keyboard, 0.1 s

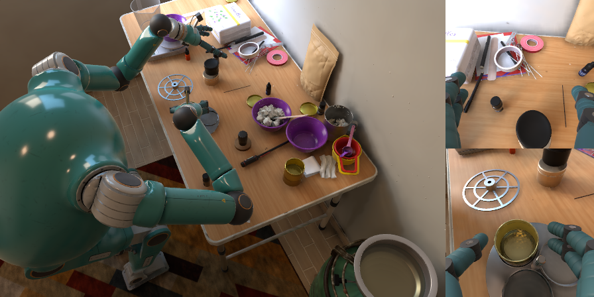R -165 968 815, -5 66 75, 100 0 6, 75, tips 0 -49 146, 12 42 147, -12 44 147. L -74 882 1047, 72 62 32, 40 0 -91, 126, tips 0 75 145, 12 -74 147, -12 -74 147. Base. Camera 1030, -4 84 55, 100 5 0

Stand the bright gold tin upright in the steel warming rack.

R> d12 r12 s11 e1 z30 index 0 1 0 middle 0 1 0
